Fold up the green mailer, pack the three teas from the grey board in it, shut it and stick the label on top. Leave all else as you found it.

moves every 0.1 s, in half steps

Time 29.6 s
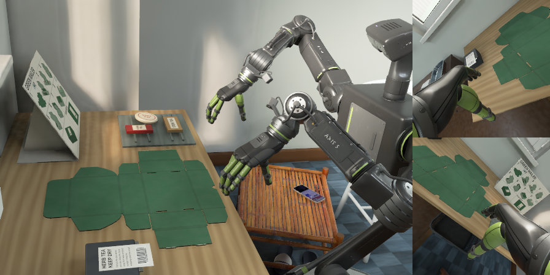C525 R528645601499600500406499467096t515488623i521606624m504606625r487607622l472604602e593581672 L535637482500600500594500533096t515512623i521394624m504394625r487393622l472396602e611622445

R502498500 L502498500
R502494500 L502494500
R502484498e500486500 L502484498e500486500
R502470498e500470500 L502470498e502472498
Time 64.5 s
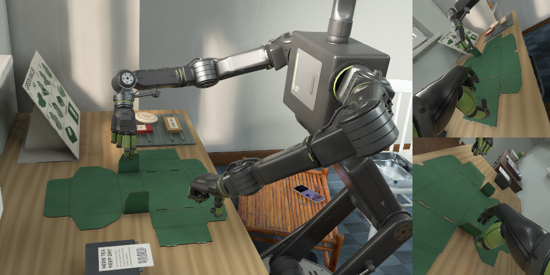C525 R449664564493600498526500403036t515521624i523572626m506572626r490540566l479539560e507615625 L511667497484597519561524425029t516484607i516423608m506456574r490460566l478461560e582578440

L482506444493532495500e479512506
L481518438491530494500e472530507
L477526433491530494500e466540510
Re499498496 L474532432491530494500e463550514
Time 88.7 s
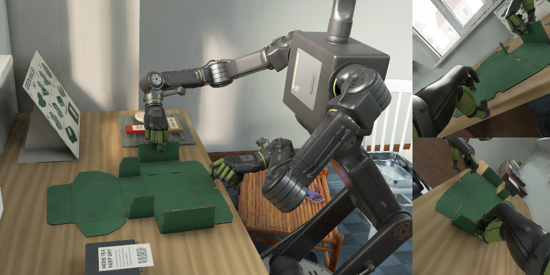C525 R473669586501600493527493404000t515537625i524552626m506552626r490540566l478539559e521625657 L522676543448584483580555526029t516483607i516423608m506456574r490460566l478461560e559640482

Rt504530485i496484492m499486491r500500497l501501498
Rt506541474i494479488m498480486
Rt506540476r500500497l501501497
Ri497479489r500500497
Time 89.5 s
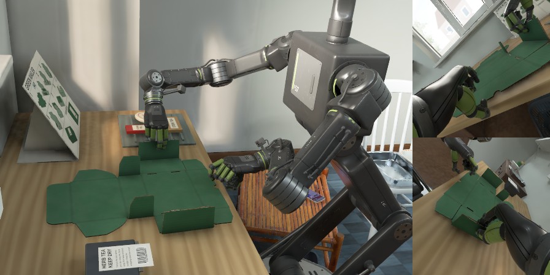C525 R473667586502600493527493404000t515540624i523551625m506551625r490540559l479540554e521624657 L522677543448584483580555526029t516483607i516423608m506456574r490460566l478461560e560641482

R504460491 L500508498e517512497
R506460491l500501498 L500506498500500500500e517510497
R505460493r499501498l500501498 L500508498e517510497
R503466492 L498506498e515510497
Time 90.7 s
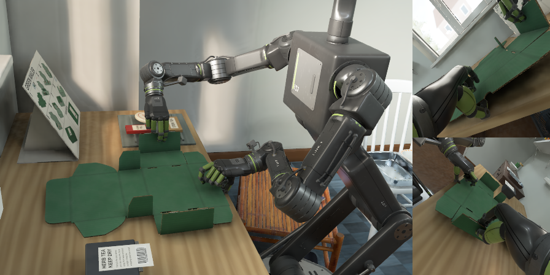C525 R473660585502600493527493404000t515540623i523551625m506551625r490543556l478542551e519621657 L515679541449584484580554526029t516483607i516423608m506456574r490460566l478461560e567645479

R499538506e506506503 Lt501499500
R501532506e504504503
R501516504
hold
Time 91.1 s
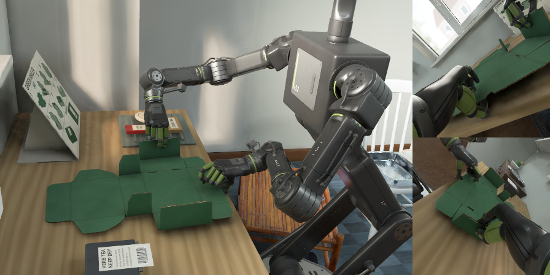C525 R473666586502600493527493404000t515540623i523551625m506551625r490543556l478542551e520623657 L515679541449584484580554526028t516483607i516423608m506456574r490460566l478461560e567645479

hold
R500496498t504533482i495482491m498483489
R500494498t501515494i498492497m499493496
Rt500499500i500501500m500501500
R502494498t500497500i500503500m500503500
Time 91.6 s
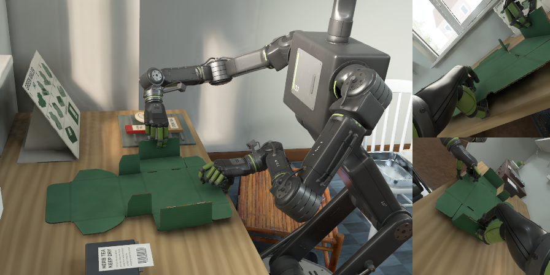C525 R473666586502600493527493404000t515538624i524552626m506552625r490543556l478542551e520623657 L515679541449584484580554526028t516483607i516423608m506456574r490460566l478461560e567644479

R502494498t500496500i500505500m500504500 Lt501500499
R502490498t500487500i500518501m500515500r500498504l501498502
R502474498t500475500i500522500m500522500l501498503
R503456494t500474500i500524500m500526500r500498507l500498505 L500504498t501501500
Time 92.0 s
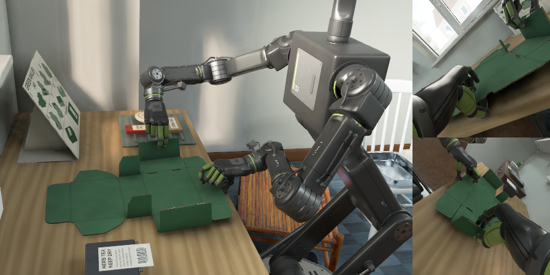C525 R473663586501600493527493404027t515525624i524567626m506566625r490541559l479540553e520622658 L515679541449584484580554526028t516482606i516423608m506456574r490460566l478461560e567644479

R506450491i500519499m500520500
R507450485502500500500t500492500
R507454475512502502500r500500502l501500502
R508458465521504506500i500501500r500500502
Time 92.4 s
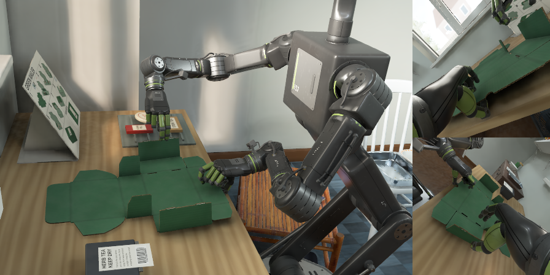C525 R474653583501600496527496404063t515507624i524586625m506586625r490541563l478539557e517618656 L515679541449584484580554526028t516483606i516423608m506456574r490460566l478461560e567644479

R509464451527504507500r500500502l501500502
R511474441529504507500r500500502l500500502
R511496425519502505500
R515518415508502503500
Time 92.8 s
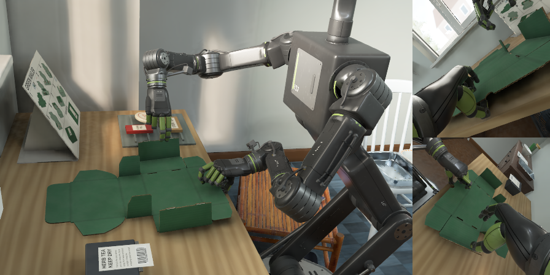C525 R475648573496599514524514404064t515507624i524586625m506586625r490541566l479539559e510614645 L515679541449584484580554526029t516483607i516423608m506456574r490460566l478461560e567644479

R516540413 Lt501501500
R516554420
R510566443
R504570466
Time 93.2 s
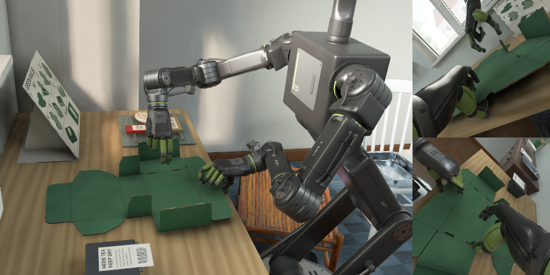C525 R478660554496599515523516404064t515507624i524586625m506586625r490541566l478539559e509619632 L515679541449584484580554526029t516483607i516423608m506456574r490460566l478461560e567644479

R501574484e509524483
R499572492
R501558496
R502542498
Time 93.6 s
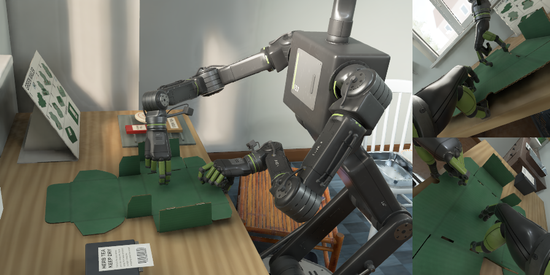C525 R478674552496599515523516404064t515507624i524586625m506586625r490541566l478539559e512624629 L515679541449584484580554526029t516483607i516423608m506456574r490460566l478461560e567644479

R500530500
R502530502
R501530504i499502500
R501528506 Lt500500499
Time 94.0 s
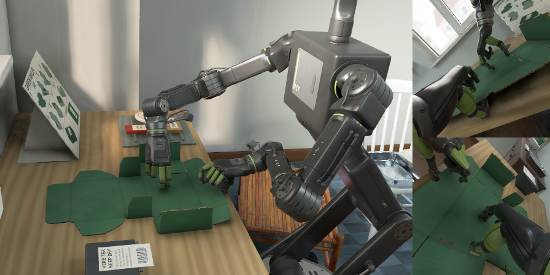C525 R478678551496599512523513404061t515507624i524582625m506584625r490541566l478539559e513626628 L515679541449584484580554526029t517483607i516423608m506456574r490460566l478461560e567644479

R499528508506500501500i499505501
R499528508m500503501
Ri498507501
Rm500504501
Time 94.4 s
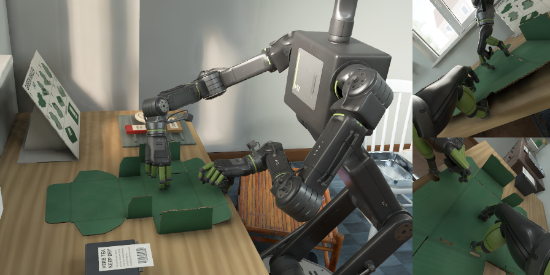C525 R478679551496599511524512404061t515507624i524582625m506584625r490541566l478539559e513626628 L515679541449584484580554526028t516483607i516423608m506456574r490460566l478461560e567644479

Ri498508501 L498504498
Ri498509501m501505502 L494496491500504498500t500501499
Ri498510501 L486484485501506496500
Rm501505501 L477470484503504494500t499500498
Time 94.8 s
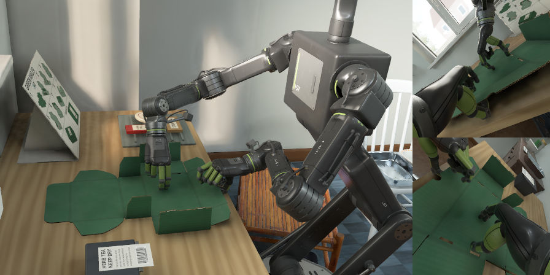C525 R478678551496599511524511404062t515507624i524584626m506585625r490541566l478539559e513626628 L513677539450586485582552524030t517485607i516423608m506456574r490460566l478461560e567643476

Ri498510500m501505501 L472460487504500491500t498499498
L468458488504500489500
Ri498510499 L461462489504500491500t498498498
L456470484501500492500e478472488
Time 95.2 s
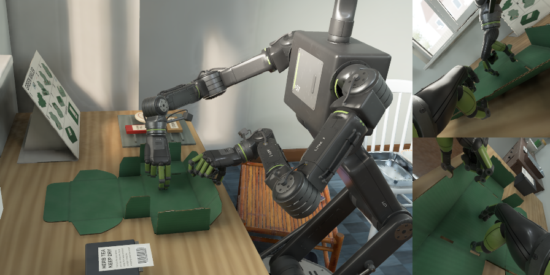C525 R477678551496599511524511404063t515507624i523585626m506586625r490541566l478539559e513626628 L507670537457589488586545525029t516483607i516423608m506456574r490460566l478461560e564638474

L453478479501500494500e480470486
L451486477
Ri499510499 L450492473
Ri499510500 L454502472
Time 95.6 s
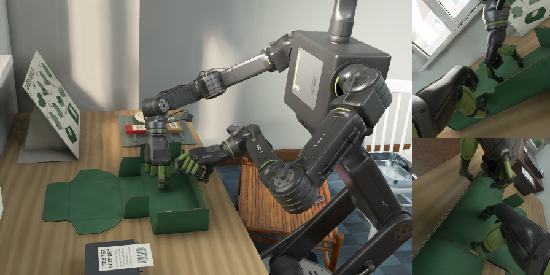C525 R477678551496599511524511404064t515507624i523586625m506587625r490541566l478539559e513626628 L499668534459590488587543525028t516483606i516423608m506456574r490460566l478461560e561634471

L456508472500500502500
Rm501502502 L461514477499500504500
L467518482499500504500
L474520485e496496497
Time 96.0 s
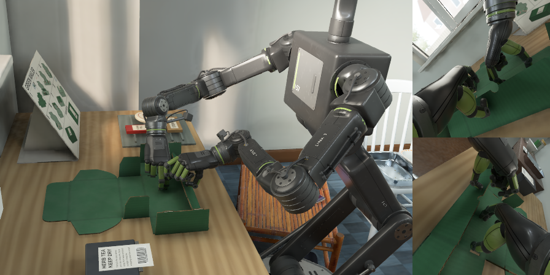C525 R477678551496599511524511403064t515507624i523585626m506587625r490541566l478539559e513626628 L491671530457589488586545525027t516482606i516423608m506456574r490460566l478461560e561633470

Ri500510499 L480518488500500498500t499501499
L487512492
Rm502502501
Lt499502500
Rm501501501
hold
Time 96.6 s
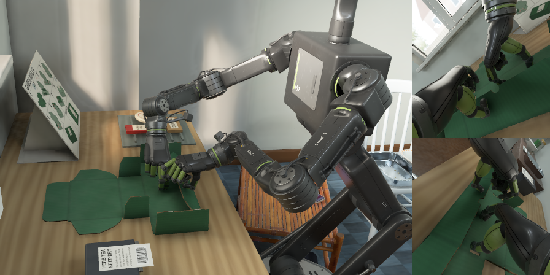C525 R477678551496599511523511403064t515507624i523586625m506587625r490541566l478539559e513626628 L489671529458590488586544525028t516483606i516423608m506456574r490460566l478461560e561632470

Ri500510500
hold
Rm501500502
hold
hold
Ri501511499 Lt500502500
hold
Rm501500501
hold
hold
hold
Lt500501500
Rm501499501
hold
hold
Rm500499501
hold
Ri500512499
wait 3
Lt501500500
hold
Rm500498501
hold
hold
Ri501512499
Ri501512500
Rm501498502 Lt500501500
Ri502512500
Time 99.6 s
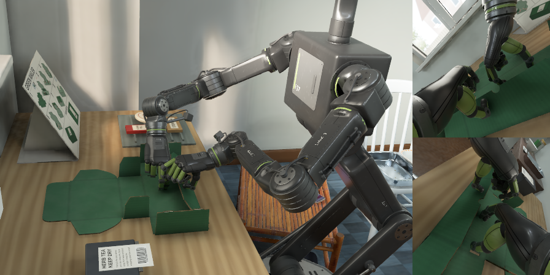C525 R477678551496599511523511403064t515507624i524585626m507586626r490541566l478539559e513626628 L489671529458590488586544525029t516483606i516423608m506456574r490460566l478461560e561632469

Ri502513499
hold
Rm500498501
Lt499500500
hold
hold
Rm500498500
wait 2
Ri501513498m499497500 L495480495
L495448495
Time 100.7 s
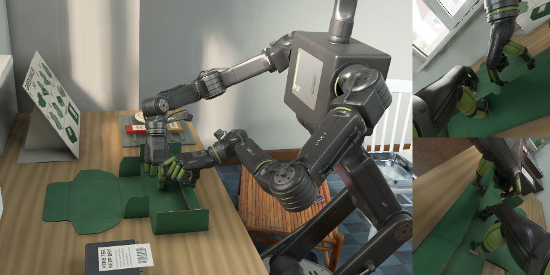C525 R477678551496599511523511403064t515507624i524586625m507586625r490541566l478539559e513626628 L489670529458590488586544525029t516483607i516423608m506456574r490460566l478461560e560631469

L494430497e485472491
L498434498e483472493
L500458500e489482496
Ri501514499 Lt501500500
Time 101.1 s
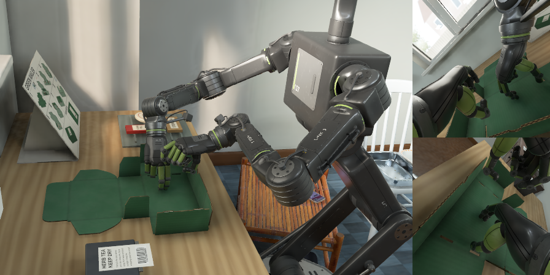C525 R477679551496599511524511404063t515507624i524586625m506586625r490541566l478539559e513626628 L489657529458590488586544525029t515483607i516423608m506456574r490460566l478461560e557626468

hold
hold
Ri501514500m499498502
hold
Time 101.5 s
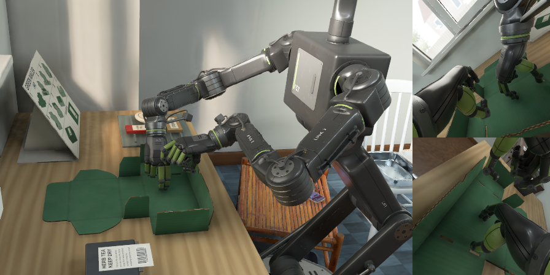C525 R477678551496599511524511404063t515507624i524585625m506586625r490541566l478539559e513626628 L489657529458590488586544525029t516483607i516423608m506456574r490460566l478461560e557626468

L496502499
hold
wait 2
Ri502515499 Lt500500501i500499502m500500501
Lt501504508i500493510m500499511
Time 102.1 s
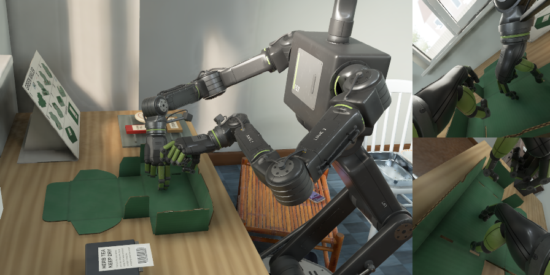C525 R477678551496599511524511404063t515507624i523585626m506586626r490541566l478539559e513626628 L488657529458590488586544525029t516483607i516422608m506456575r490460566l478461560e557626468

Rm499499501 Lt502513515i502483516m499489532
Ri502515498 Lt498523515i504476513m499459546
Lt499523508i506481506m500446538
Li506491501m501451518
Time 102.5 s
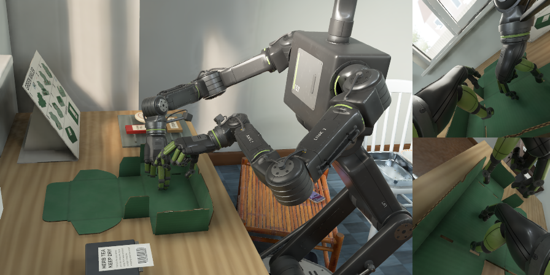C525 R477678551496599511524511404064t515507624i524586626m506586625r490541566l478539559e513626628 L488657529458590488586544525080t516505624i520397624m505422623r490460566l478461560e557626468

Lt499506500i504497500m501473503
Lt499503500m501488499
hold
Rm499499500
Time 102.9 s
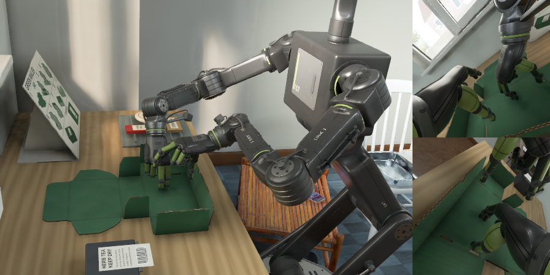C525 R477678551496599511524511404064t515507624i524587625m506586625r490541566l478539559e513626628 L488657529458590488586544525096t515512623i524394624m506394625r490460566l478461560e557626468

R505516505510502500500 L508496491500508500500t500485501i500512501m500512500
R507494505510504500500 L522490478500522500500t500484501
R512482502508504501500 L534486469502534500500t500486500i500513500m500512500
R516476499506504503500i500502499m501500500 L542486467502538500500t500489500i500511500m500512500
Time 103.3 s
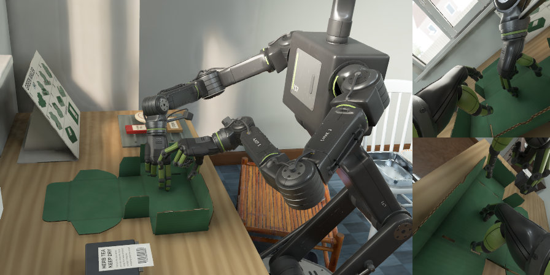C525 R478677551497599514522514403070t515507624i525599624m505585625r490541566l478539559e512626629 L492656525456590494589544512075t515496624i524407625m506406625r490460566l478461560e564622459

R533480506i499490501 L544486469502538500500t500487500i500512500m500512500
R556488516i498487501m501501500 L544488471500538500500t500492500i500512500m500512500
R567496522 L542492471500536500500t500495500i500505500m500505500
R567498522 L539494473500534498500t500497500i500504500m500505500
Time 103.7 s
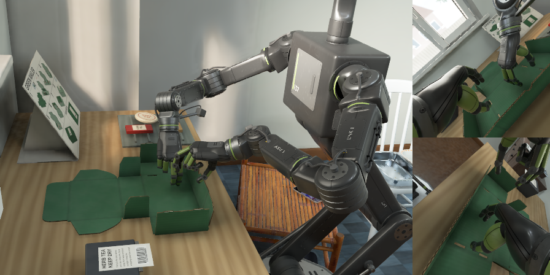C525 R488675554496599515521516403064t515507624i524588625m506586625r490541566l478539559e514627636 L501654518456590506589544487051t515486624i524420625m506419625r490460566l478461560e581613445

R554504518 L539494473500530500500t500496500m500502500l500500499e568448463
R532516512i500499500 L541496475500528500500t501484498i499508499m500508498r500500497l501500498
R513522506 L539500476500526500500t500496500i500503500m500503500r500500499l500500499
R506526503 L539502476500524498500t499503500i500499500m500500501r500500501l500500501
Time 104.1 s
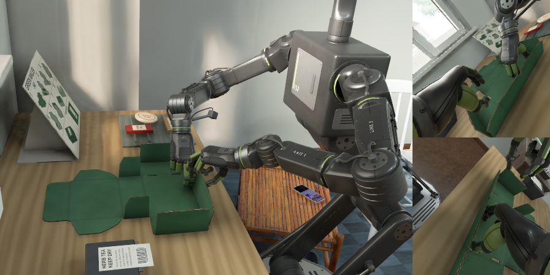C525 R496678556496599515521516403064t515507624i523586625m506586625r490541566l479539559e517629641 L509654513459590515584544468035t516475624i523426625m506425624r490460564l479461559e595603438

R502522500 L538504478499524496500m500497501l500500501
R501526504 L538508480499522496500r500500501
R499530506m500503501 L536512482497520495500t500502500
Ri500504501m500505501 L534514482497520493500
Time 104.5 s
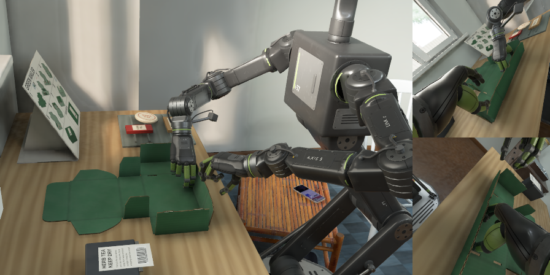C525 R496679555496599512521513403060t515507624i524582624m507582624r490541566l479539559e518630641 L518655508464591520578541454046t515483624i523423625m506422625r490460566l479461560e605596436

Ri500505502 L533516484496518491500
Ri500506502m499507501 L531520483496516491500
Ri500507501m499508501 L531522485496514491500
Ri500509501 L531524487496512491500
